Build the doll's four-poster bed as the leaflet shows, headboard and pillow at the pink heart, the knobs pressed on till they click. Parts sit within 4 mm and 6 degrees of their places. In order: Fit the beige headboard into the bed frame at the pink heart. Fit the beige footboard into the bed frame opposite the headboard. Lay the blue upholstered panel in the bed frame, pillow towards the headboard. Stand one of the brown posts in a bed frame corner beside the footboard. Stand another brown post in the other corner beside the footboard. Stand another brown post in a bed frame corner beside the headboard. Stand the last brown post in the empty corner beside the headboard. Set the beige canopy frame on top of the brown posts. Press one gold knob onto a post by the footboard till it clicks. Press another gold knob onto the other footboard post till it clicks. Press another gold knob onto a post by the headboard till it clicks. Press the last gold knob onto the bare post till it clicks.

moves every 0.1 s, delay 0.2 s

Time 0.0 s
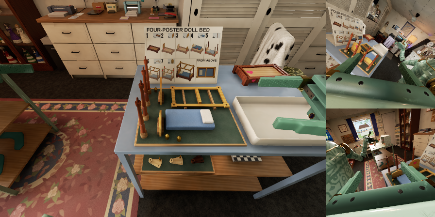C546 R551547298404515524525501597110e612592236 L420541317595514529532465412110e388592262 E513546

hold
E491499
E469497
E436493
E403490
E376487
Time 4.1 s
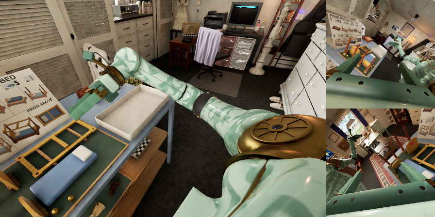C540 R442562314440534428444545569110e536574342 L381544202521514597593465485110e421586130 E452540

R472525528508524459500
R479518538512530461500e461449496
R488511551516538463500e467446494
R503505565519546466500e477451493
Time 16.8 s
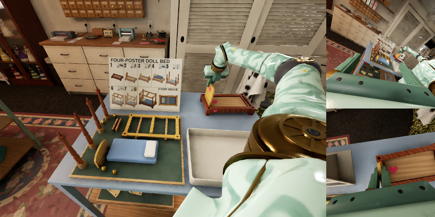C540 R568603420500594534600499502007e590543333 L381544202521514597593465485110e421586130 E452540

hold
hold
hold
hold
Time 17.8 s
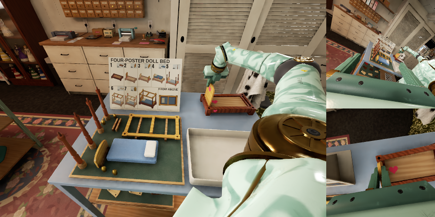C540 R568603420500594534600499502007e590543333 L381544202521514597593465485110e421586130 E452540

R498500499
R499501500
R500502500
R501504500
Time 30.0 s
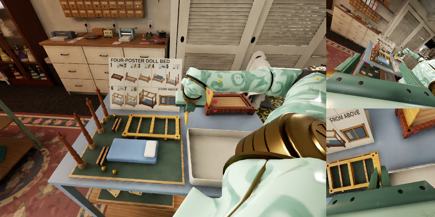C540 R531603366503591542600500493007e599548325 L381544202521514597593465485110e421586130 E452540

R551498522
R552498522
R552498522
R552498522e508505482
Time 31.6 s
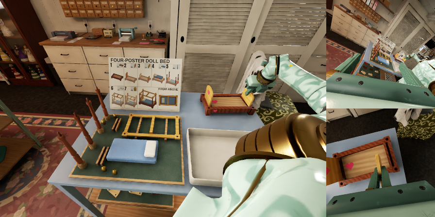C540 R617607402502591542600500495007e610557307 L381544202521514597593465485110e421586130 E452540

R499500501
hold
hold
hold
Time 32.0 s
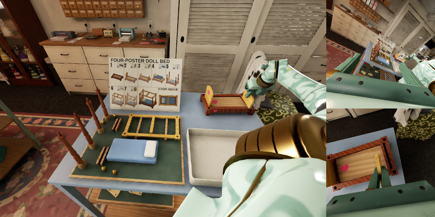C540 R619610403503591542600499494007e609558308 L381544202521514597593465485110e421586130 E452540

hold
hold
R499499500
hold
hold
R500500500
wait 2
B497495503
B491487507
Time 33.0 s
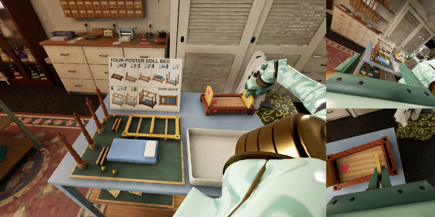C540 R618610403503591542600500494007e609558308 L381544202521514597593465485110e421586130 E452540

B485480510
B482475513
B480472515
B481473515
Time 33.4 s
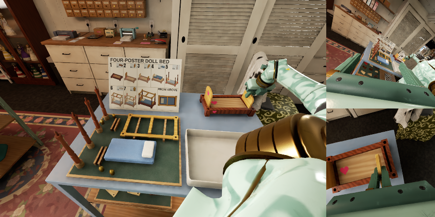C540 R618610403503591542600499494007e610558308 L381544202521514597593465485110e421586130 E452540

B484477512
B488483509
B493492504
hold
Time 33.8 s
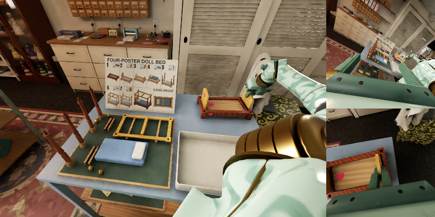C540 R618610403503591542600500494007e609558308 L381544202521514597593465485110e420586130 E452540

hold
hold
hold
hold
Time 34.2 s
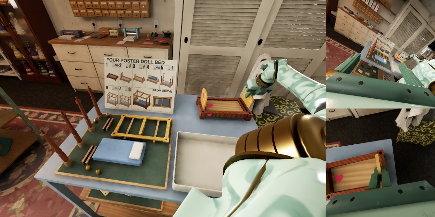C540 R618610403503591542600499494007e610558309 L381544202521514597593465485110e421586131 E452540

hold
hold
R500501501
R500503501
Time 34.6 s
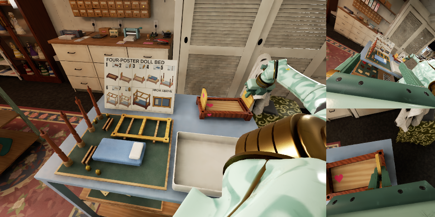C540 R618610403503591542600500494007e609558308 L381544202521514597593465485110e421586130 E452540

R500504501
R500504500
R500504500
R501505500
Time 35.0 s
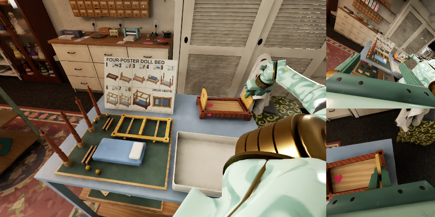C540 R618611404503591542600500494007e609558309 L381544202521514597593465485110e421586130 E452540

R501505500
R500505500
R500505499
R500505499
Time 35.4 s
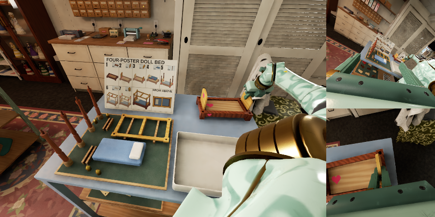C540 R618614404503591542600499494007e609559309 L381544202521514597593465485110e421586130 E452540

R500504500
R500500500
hold
hold
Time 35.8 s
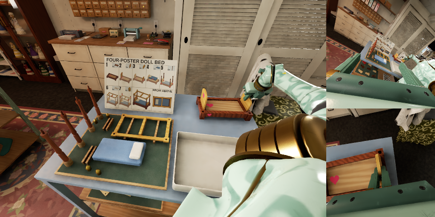C540 R618615404503591542600499495007e609559310 L381544202521514597593465485110e421586131 E452540

hold
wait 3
R499499500
hold
R498500500
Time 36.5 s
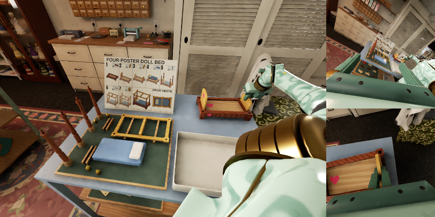C540 R618615404503591542600500494007e609559309 L381544202521514597593465485110e421586130 E452540

hold
R498500500
R498501500
R499502500
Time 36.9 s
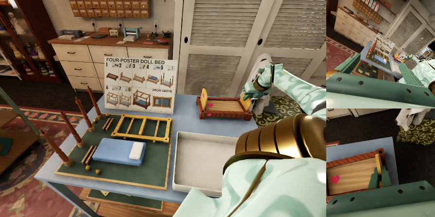C540 R618615404503591542600499494007e609559309 L381544202521514597593465485110e421586130 E452540

R501504500
R502506500
R503508500
R501501501
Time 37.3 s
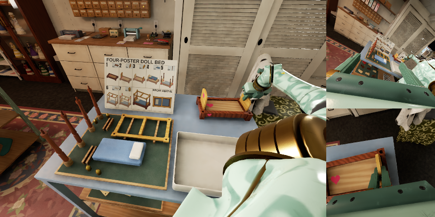C540 R617616404503591542600499495007e609559310 L381544202521514597593465485110e421586131 E452540

R501500500
hold
hold
hold
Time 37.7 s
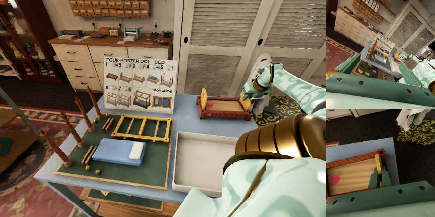C540 R617615404503591542600500494007e609559309 L381544202521514597593465485110e421586130 E452540

R500501500
hold
R502500499
R503500499501500501500
R503501499
R503501499
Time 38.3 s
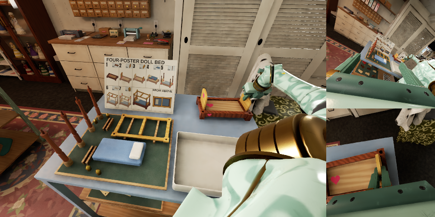C540 R618615404503591542600500494007e609559309 L381544202521514597593465485110e421586130 E452540

R503501500500500499500
R503502500
R501503500
R501504500
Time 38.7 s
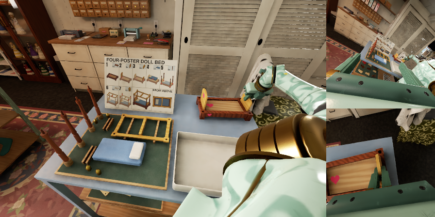C540 R619615403502590543600500494007e609559309 L381544202521514597593465485110e421586130 E452540

R500506500
R499509500
R501501500
R502500500
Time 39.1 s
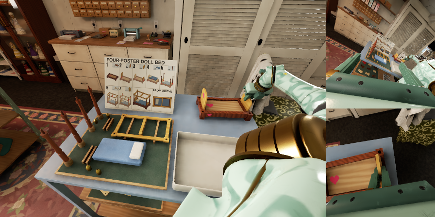C540 R619616404503590543600500494007e609559309 L381544202521514597593465485110e421586131 E452540

hold
hold
hold
hold
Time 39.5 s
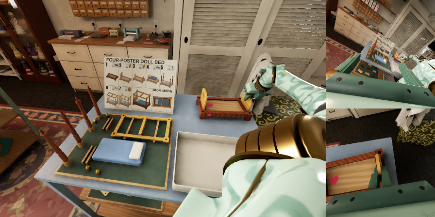C540 R619615403503590543600500494007e609559308 L381544202521514597593465485110e421586130 E452540

hold
R498500500500500501500
R497500501501500501500
hold
R499500500
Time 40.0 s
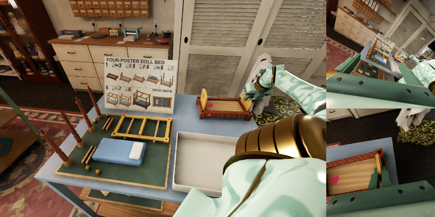C540 R618615403502590544600500494007e609559308 L381544202521514597593465485110e421586130 E452540

R499501500
hold
R499501500
R499502500
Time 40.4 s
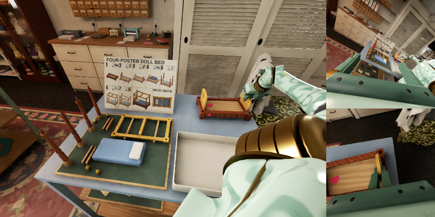C540 R618616404502590544600500494007e609559308 L381544202521514597593465485110e421586130 E452540

R500502500
R501502500
R500504500
R500505500
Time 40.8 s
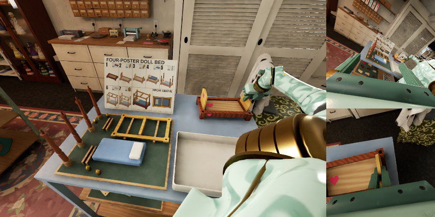C540 R618617404502590544600500494007e609559308 L381544202521514597593465485110e421586130 E452540

R500505499
R500505499
R500505500
R500504500
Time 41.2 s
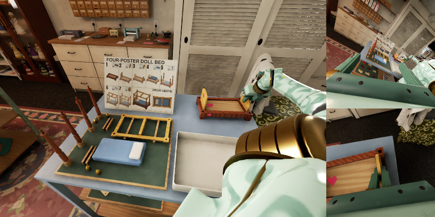C540 R618619403502590544600501494007e609560308 L381544202521514597593465485110e421586130 E452540

R500504500
R500504500
hold
hold
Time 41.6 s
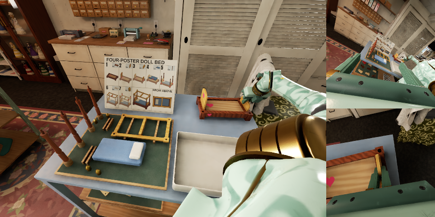C540 R618621404502590544600501494007e608561309 L381544202521514597593465485110e421586130 E452540

R500500500
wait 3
R500500500500500500540
R500500500500500500540
R500500500500500500540
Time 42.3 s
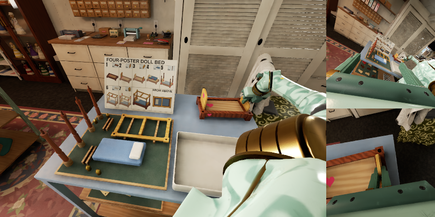C540 R618621404502590544600500494007e608561309 L381544202521514597593465485110e421586130 E452540

R500500500500500500540
R500500500500500500540
R500499500500500500523
hold
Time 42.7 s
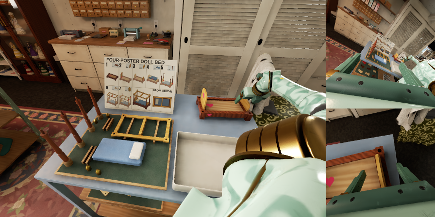C540 R618621404502590544600500494098e608561309 L381544202521514597593465485110e421586130 E452540

hold
hold
R500494500
R500485500
R494476496
